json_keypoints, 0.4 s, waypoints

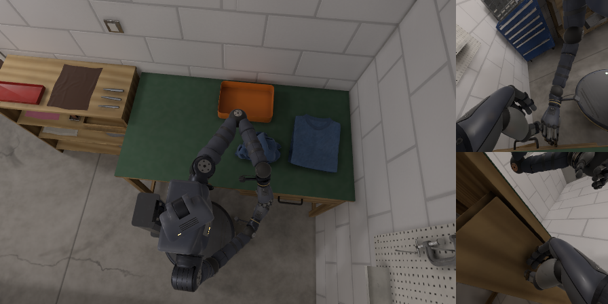R 410 220 695, 34 80 -50, 19 46 87, 9, tips 15 36 124, 21 60 126, 4 59 125, -13 59 122, -27 61 109. L 359 162 952, -2 9 -100, -29 95 9, 22, tips 15 -28 124, 21 -66 125, 5 -65 125, -13 -66 122, -27 -68 109. Base. Camera 223 -147 2361, -3 36 -93, 99 10 0
{"right": {"points": [369.8, 123.7, 754.5, 407.4, 213.1, 682.4, 412.9, 226.3, 707.3], "thumb": [15.4, 35.6, 124.1], "index": [20.9, 60.2, 125.9], "middle": [4.1, 58.6, 125.3], "ring": [-12.8, 58.9, 121.9], "little": [-27.1, 60.6, 109.1]}, "left": {"points": [362.4, 151.4, 1071.9, 353.3, 181.8, 954.3, 365.6, 141.8, 950.5], "thumb": [15.0, -28.3, 124.2], "index": [20.6, -65.6, 125.3], "middle": [4.6, -65.1, 125.2], "ring": [-12.9, -65.8, 122.0], "little": [-27.3, -68.0, 109.4]}, "base": [0.0, 0.0, 0.000]}

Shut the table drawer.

{"right": {"points": [370.0, 135.0, 754.4, 407.5, 223.9, 681.4, 413.3, 237.9, 707.8], "thumb": [15.5, 35.4, 124.2], "index": [21.4, 63.3, 127.0], "middle": [4.1, 58.8, 125.4], "ring": [-12.8, 59.6, 121.9]}, "left": {"points": [362.4, 151.5, 1071.9, 353.2, 182.0, 954.3, 365.7, 141.8, 950.5], "thumb": [15.2, -27.8, 124.2], "index": [20.5, -65.7, 125.3], "middle": [4.6, -65.3, 125.3], "ring": [-12.9, -65.9, 122.0], "little": [-27.3, -68.2, 109.4]}, "base": [0.0, 0.0, -0.001]}
